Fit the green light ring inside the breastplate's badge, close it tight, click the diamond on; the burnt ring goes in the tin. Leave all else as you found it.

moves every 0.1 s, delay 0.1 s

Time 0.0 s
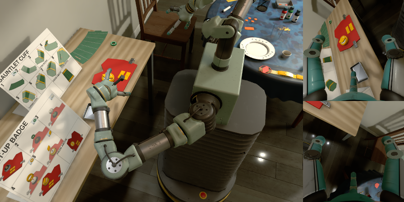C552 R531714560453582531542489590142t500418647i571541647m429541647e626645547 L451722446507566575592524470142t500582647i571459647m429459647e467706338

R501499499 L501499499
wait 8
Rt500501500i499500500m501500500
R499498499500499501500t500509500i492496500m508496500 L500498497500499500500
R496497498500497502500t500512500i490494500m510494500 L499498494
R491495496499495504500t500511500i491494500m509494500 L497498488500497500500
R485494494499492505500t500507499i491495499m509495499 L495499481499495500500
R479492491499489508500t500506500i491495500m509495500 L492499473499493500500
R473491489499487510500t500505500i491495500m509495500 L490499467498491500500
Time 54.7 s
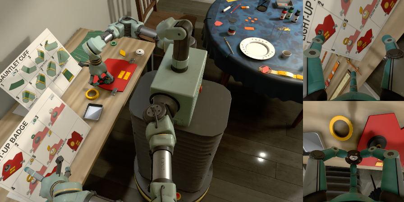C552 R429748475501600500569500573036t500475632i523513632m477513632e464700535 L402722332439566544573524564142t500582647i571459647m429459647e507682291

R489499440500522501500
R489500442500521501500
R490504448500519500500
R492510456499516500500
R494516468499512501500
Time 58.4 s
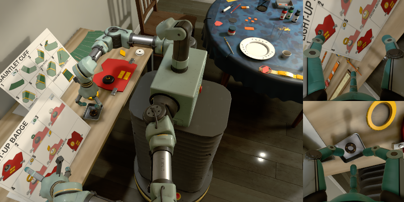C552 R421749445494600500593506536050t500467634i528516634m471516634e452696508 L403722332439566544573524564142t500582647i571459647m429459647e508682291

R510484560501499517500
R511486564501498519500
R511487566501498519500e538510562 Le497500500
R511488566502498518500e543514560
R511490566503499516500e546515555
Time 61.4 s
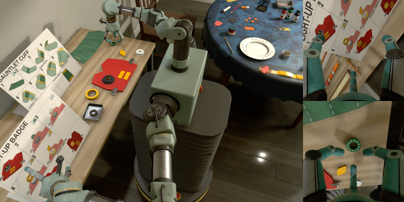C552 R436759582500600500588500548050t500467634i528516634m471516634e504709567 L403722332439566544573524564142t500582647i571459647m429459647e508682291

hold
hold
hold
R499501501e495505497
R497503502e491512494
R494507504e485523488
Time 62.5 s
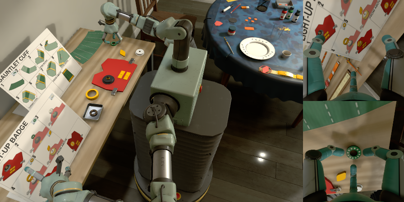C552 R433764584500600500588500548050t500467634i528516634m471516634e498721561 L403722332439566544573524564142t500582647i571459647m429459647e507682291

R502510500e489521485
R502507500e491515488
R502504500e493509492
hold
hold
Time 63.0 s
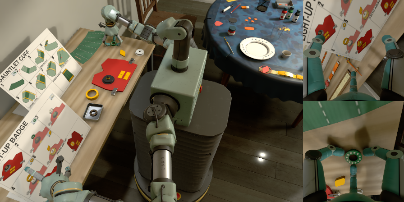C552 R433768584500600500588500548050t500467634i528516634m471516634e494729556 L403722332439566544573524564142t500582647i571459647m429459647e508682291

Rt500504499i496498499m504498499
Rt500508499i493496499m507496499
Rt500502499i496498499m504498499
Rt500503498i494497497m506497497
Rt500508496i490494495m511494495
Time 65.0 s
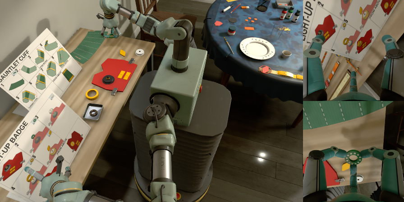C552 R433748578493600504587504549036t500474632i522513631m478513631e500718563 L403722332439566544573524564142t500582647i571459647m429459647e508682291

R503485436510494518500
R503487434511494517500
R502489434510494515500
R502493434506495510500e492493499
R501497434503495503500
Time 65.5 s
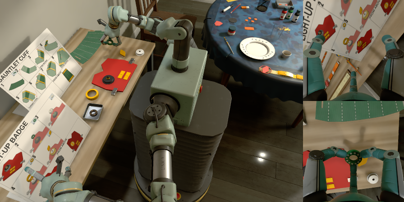C552 R433742552469593518580516558036t500474632i522513631m478513631e507723565 L403722332439566544573524564142t500582647i571459647m429459647e507682291

R500502435498494494500
R500506435495494487500
R499509436492494483500
R499511437490494481500
R500514441490495481500
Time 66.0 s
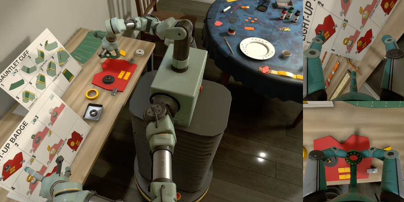C552 R433744521477596513576509565036t500474632i522513631m478513631e490712559 L402722332439566544573524564142t500582647i571459647m429459647e507682291

R500516447491495483500e464493475
R500521458492496487500
R500524469494497490500
R501522482
R501517491498499497500
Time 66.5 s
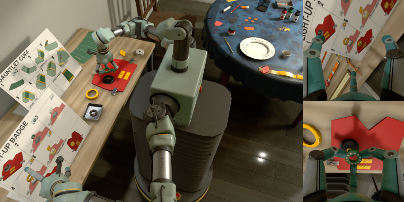C552 R433752501498600502573501569036t500474632i522513631m478513631e480712551 L403722332439566544573524564142t500582647i571459647m429459647e507682291

R502510498
hold
hold
hold
R501499500
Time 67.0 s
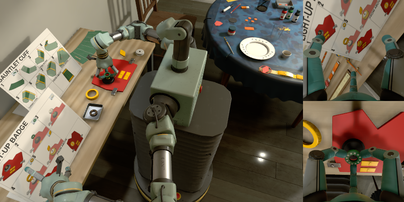C552 R434757499500600500572500569036t500474632i522513631m478513631e479716550 L403722332439566544573524564142t500582647i571459647m429459647e508682291

R501501500
R501503500
R501505501
R501505501t500507497i491496497m508496497
R501506501
R502507500
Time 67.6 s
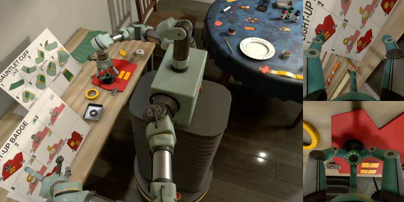C552 R434759499500600500572500569036t500474632i522513632m477513632e479717549 L403722332439566544573524564142t500582647i571459647m429459647e508682291

R502508500
R502508500m509495496
R501508501
R501506501
R501505500
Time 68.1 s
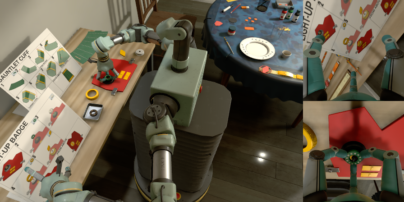C552 R434763499501600500572500569036t500475632i522514632m477513632e480721549 L403722332439566544573524564142t500582647i571459647m429459647e507682291

hold
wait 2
Rt500504498i494496497m507496497
Rt500502499i498498499m503499499
Rt500499500i501500500m499500500
Rt500498500i502501500m498501500
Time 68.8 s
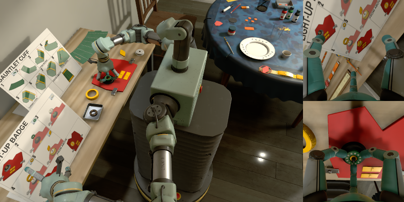C552 R434763499500600500572500569036t500474632i522514632m477513632e480721549 L403722332439566544573524564142t500582647i571459647m429459647e507682291

Rt500497500i503502500m497502500
Rt500496501i503502501m496502501
Rt500496500i503502501
Rt500496500i503502501m496502501
Ri504502501
Rm496502502
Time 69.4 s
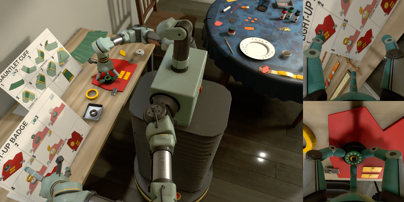C552 R434763499500600500572500569044t500469632i525515631m474515631e480721549 L403722332439566544573524564142t500582647i571459647m429459647e507682291

R501500501t500500501i503502501
R502496501i503502502
R502490501t500501500
R502479502m498502502
R502470503500501501500t500499502i503502505m497502505
R506465507501502502500t500495507i504502506m496502506
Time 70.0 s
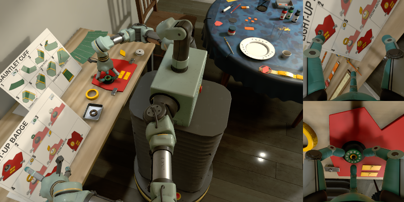C552 R434761499501600500572500569050t500469632i529518633m471517633e480719549 L403722332439566544573524564142t500582647i571459647m429459647e507682291

R512465513502504504500t500495506i503501505
R520469524503506507500e520477521
R526474533504509509500e532484527
R532480542505511511500
R536483546505512513500
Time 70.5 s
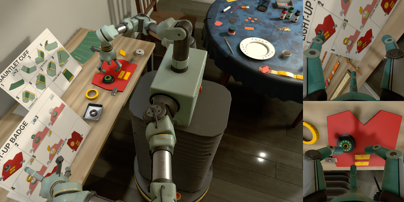C552 R439747506493600504577503564059t500464639i533519639m467519639e486708557 L403722332439566544573524564142t500582647i571459647m429459647e508682291

R539486549505513513500t500498501
R539488550504513511500
R538493550501514507500
R538498551498514502500
R538504551495513497500
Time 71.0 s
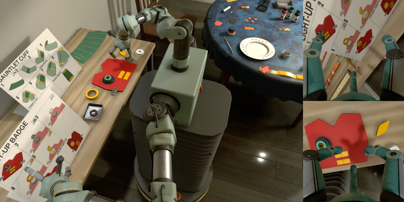C552 R455741529477597512587515547060t500462640i533519639m467519639e518704573 L403722332439566544573524564142t500582647i571459647m429459647e507682291

R537508552493513493500
R536511551492513490500
R535513550491513488500
R532517544492512489500
R527521537494510490500
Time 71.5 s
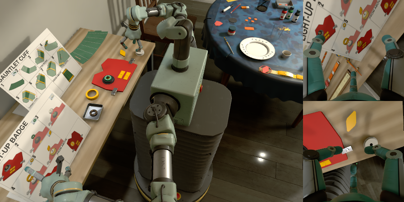C552 R469745549489599506595509530060t500462640i533519639m467519639e538703575 L403722332439566544573524564142t500582647i571459647m429459647e507682291

R520524527496507493500
R513525518498505495500
R507522509
R504518504
R502511501
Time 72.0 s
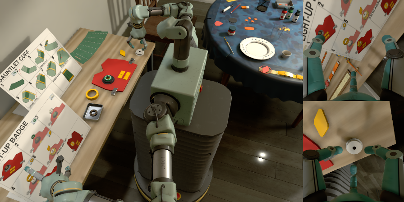C552 R478755561500600500598500519060t500462640i533519639m467519639e546703575 L403722332439566544573524564142t500582647i571459647m429459647e507682291

R501506500
hold
hold
R501500499
hold
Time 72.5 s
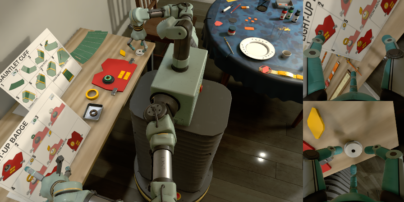C552 R478759561500600500598500518060t500462640i533519639m467519639e547704575 L403722332439566544573524564142t500582647i571459647m429459647e507682291

hold
R501499500
hold
R501500500
R501503500
R501508500
R500513500
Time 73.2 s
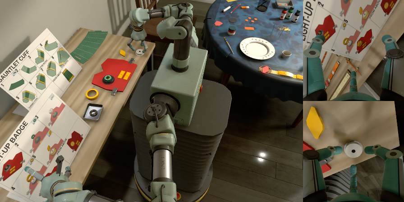C552 R478760561500600500598500518060t500462640i533519639m467519639e547704575 L403722332439566544573524564142t500582647i571459647m429459647e507682291

R500515500
R500516500
R501513501
R501509501
R501505500
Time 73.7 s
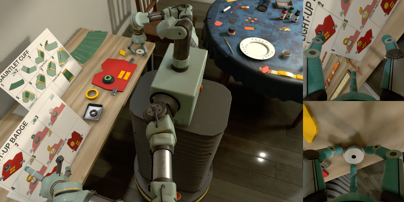C552 R478766561500600500598500519060t500462639i533519639m467519639e547706575 L403722332439566544573524564142t500582647i571459647m429459647e507682291

hold
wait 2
Rt500504497i496497494m505497494
Rt500505494
Ri496497495m505497495
Ri496498498m504498498
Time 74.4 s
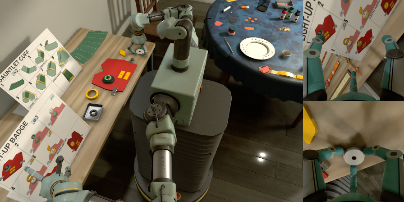C552 R478767561500600500598500518052t500466636i529517635m471517635e547707575 L403722332439566544573524564142t500582647i571459647m429459647e507682291

R502499500t500501499
Ri500501500m499500500
Rt500502501m501499499
Rt500502502i496498498m505497498
Rt500504501i492495497m509495496
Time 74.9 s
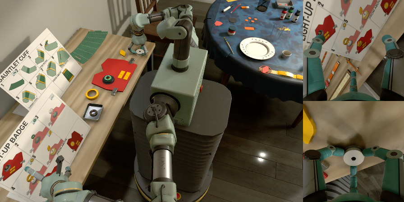C552 R478767561500600500598500519048t500467634i528517633m473516633e547707575 L403722332439566544573524564142t500582647i571459647m429459647e507682291

Rt500506499i490493495m511494495
Rt500507497i491495496
Rm509496496
Rm508496497
hold
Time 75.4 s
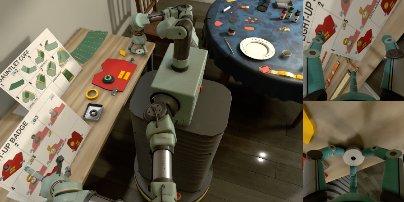C552 R478767561500600500598500518045t500467636i527514632m475514632e547707575 L403722332439566544573524564142t500582647i571459647m429459647e507682291

hold
hold
R501496500
R501493500
R501484500
R500476500
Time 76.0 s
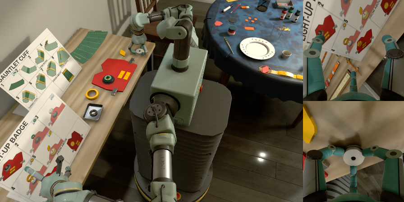C552 R478766561500600500598500519046t500467636i527514632m475514632e547706575 L403722332439566544573524564142t500582647i571459647m429459647e507682291

R500466500
R500460499t500508496i492496497
R500457497500499501500
R497458494500497501500
R493463488502494503500
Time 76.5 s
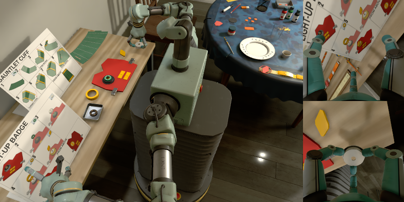C552 R477751561499600500598501519046t500467636i527515632m475514632e546703575 L403722332439566544573524564142t500582647i571459647m429459647e507682291

R487469480503491505500
R481476471505488508500m507496498
R476482463507485509500
R472485459508483510500
R471487457509482510500
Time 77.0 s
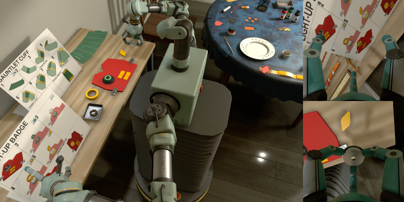C552 R470740550489599506593508535046t500467635i527515632m474514633e538701576 L403722332439566544573524564142t500582647i571459647m429459647e507682291

R471488456509482510500
R471490456509482508500
R470493456507482504500
R469497457505481500500
R469502458502481495500e441503480
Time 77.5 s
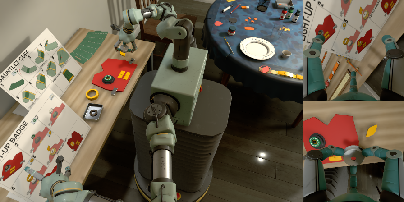C552 R455736529475596514577511562046t500467635i527515632m474514633e513702571 L403722332439566544573524564142t500582647i571459647m429459647e507682291

R469506458499481491500e441503475
R470509458497482488500t500508496i493496498e444500473
R469510458496482487500
R469511458496482487500
R471511459495482488500
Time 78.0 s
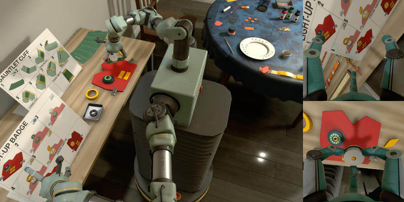C552 R443739512488599507560502580046t500468635i527515633m475515633e493702563 L403722332439566544573524564142t500582647i571459647m429459647e507682291

R475511466495485490500e463504471
R482511474496488493500e474504478
R489510485497493496500
R496509493
R500507499499499500500
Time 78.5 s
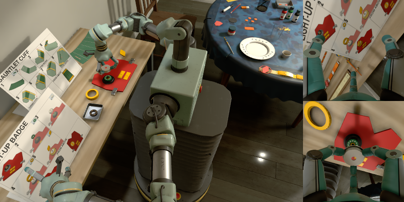C552 R434744499500600500544500590046t500468635i527515633m475515633e478704551 L403722332439566544573524564142t500582647i571459647m429459647e508682291

R501504501
R501502501
hold
hold
hold
R501502500
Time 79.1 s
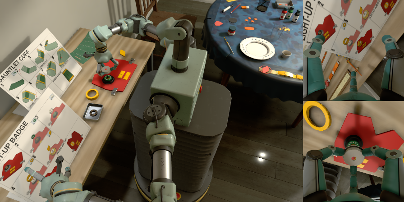C552 R434746499500600500544500590046t500468635i527515633m475515633e478706551 L403722332439566544573524564142t500582647i571459647m429459647e508682291

R501507500
R501516500
R502522500
R502525500
R501523500
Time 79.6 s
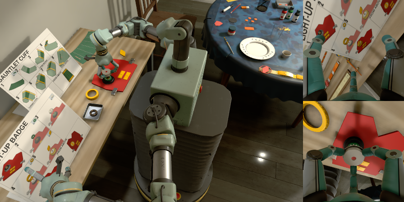C552 R434752499500600500544500590046t500468635i527515633m475515633e479710550 L403722332439566544573524564142t500582647i571459647m429459647e508682291

R501519500
R501515501
R501512501
R501509501
R502506501
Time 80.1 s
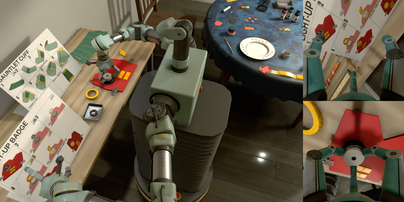C552 R434760499500600500544500590046t500468635i528515633m475515633e480718550 L403722332439566544573524564142t500582647i571459647m429459647e507682291

R502505501501500500500
Ri491496497m506496499
hold
hold
R502499501
R502493501
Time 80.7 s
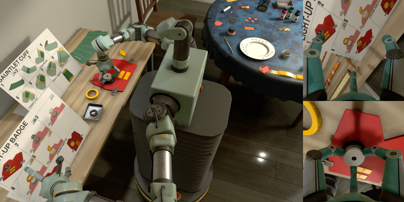C552 R434761499500600500544500590046t500468634i528515634m475515631e480718549 L403722332439566544573524564142t500582647i571459647m429459647e507682291

R502484501
R501475500
R501470500
R501470500
R501476501e497484501
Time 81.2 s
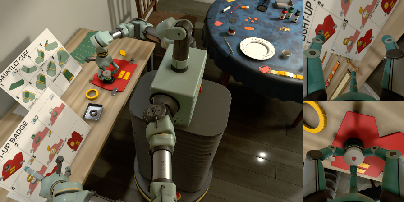C552 R434753499500600500544500590046t500468635i527516634m474515633e479712550 L403722332439566544573524564142t500582647i571459647m429459647e507682291

R501482501
R501489501
R501492501
hold
hold
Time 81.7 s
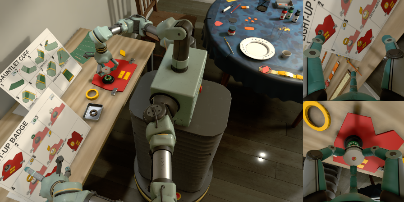C552 R434747499500600500544500590046t500468635i527516634m474515633e478706551 L403722332439566544573524564142t500582647i571459647m429459647e507682291

R501498500
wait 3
R502502501
R502507501
R503516500
R503523500
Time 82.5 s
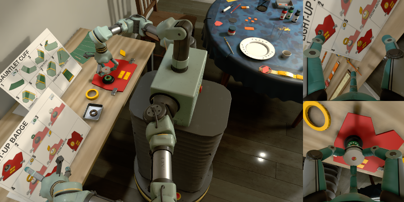C552 R434747499500600500544500590046t500468635i527516634m474515633e478707551 L403722332439566544573524564142t500582647i571459647m429459647e507682291

R503526500
R502524500
R502520500
R502515500
R501512500
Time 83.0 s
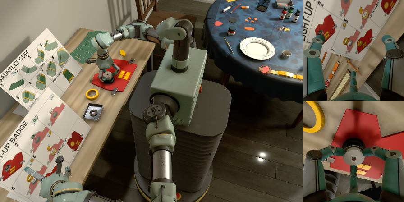C552 R434758499500600500544500590046t500468635i527516634m474515633e479715550 L403722332439566544573524564142t500582647i571459647m429459647e507682291

R501509500
R500507501
Ri493495498m509495496
R501506501
hold
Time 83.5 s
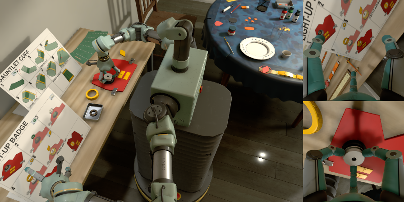C552 R434761499499600500544500590046t500468634i526516632m473516634e480719550 L403722332439566544573524564142t500582647i571459647m429459647e507682291

hold
Rt500504500i491495496m510494494
Rt500502501i492496496m508495495
Rt500502499i495498497m505497497
Rt500501500i498500500m502499500
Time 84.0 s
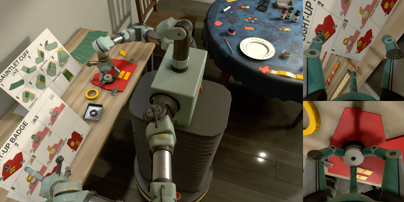C552 R434762499500600500544500590044t500469634i527514633m475514633e480719549 L403722332439566544573524564142t500582647i571459647m429459647e507682291

R501500501t500500499i501501501m500501501
Rt500498500i502501501m498501501
Rt500497500i503501502m497502501
Rt500497500i504502503m496502502
Rt500494505i508505509m493505507
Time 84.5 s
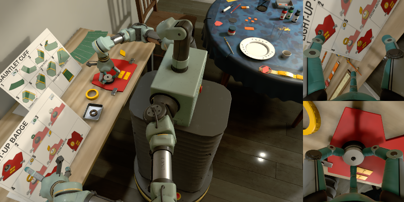C552 R434762499500600500544500590050t500466634i529515634m472516634e480719549 L403722332439566544573524564142t500582647i571459647m429459647e507682291

Rt500496506i508506510m494504507
Rt500498504i505504506m497502503
Ri498500499m501499500
R501497500i497498497
R502493500
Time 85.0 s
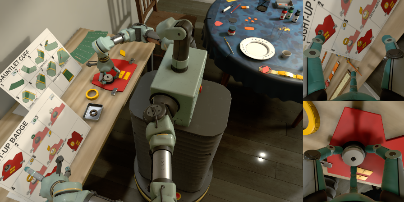C552 R434762499500600500544500590061t500463639i534520641m467519640e480720549 L403722332439566544573524564142t500582647i571459647m429459647e507682291

R501487500t500498502i502501503m497502504
R500477499t500490507i509506506m491506507
R497470495500499500500t500489507
R491469487500497500500i505503503m495503503
R485474478500495500500e476483480
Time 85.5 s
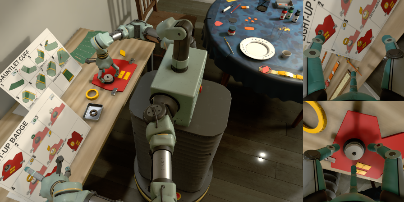C552 R433755498500600501543500590080t500452646i541524646m459524646e479714550 L403722332439566544573524564142t500582647i571459647m429459647e507682291

R476482467500492500500
R470490459499490500500
R466497454499489500500
R467503455500490500500
R473509461500491501500
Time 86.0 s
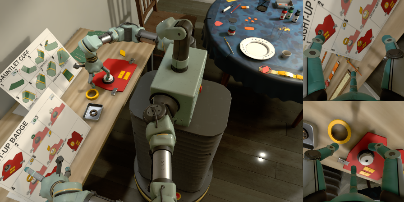C552 R421749482501600500531500595082t500451647i542524647m458525647e466709536 L402722332439566544573524564142t500582647i571459647m429459647e507682291

R480515470500493501500
R488517482
R494516491500498501500
R498512497
R501507500
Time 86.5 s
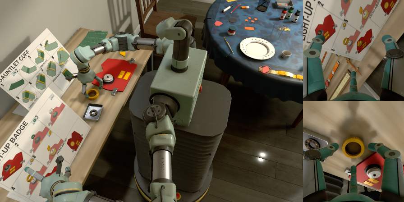C552 R414756471500600500524500597082t500451647i542524647m458525647e459716522 L403722332439566544573524564142t500582647i571459647m429459647e508682291

R501503500
hold
hold
hold
R502501501
R502504501
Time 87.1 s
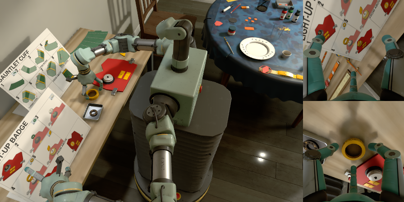C552 R414757471500600500524500597082t500451647i542524647m458525647e459717522 L403722332439566544573524564142t500582647i571459647m429459647e508682291

R502508501
R502511501e502515496
R502513500
R502512500
R501509500
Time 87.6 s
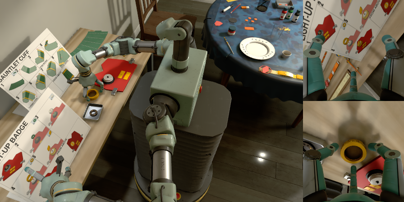C552 R414762471500600500524500597082t500451647i542524647m458525647e460721521 L403722332439566544573524564142t500582647i571459647m429459647e508682291

R501506501
hold
hold
hold
Rt500504500i496498500m503498500
Rt500511493i491495493m509494493
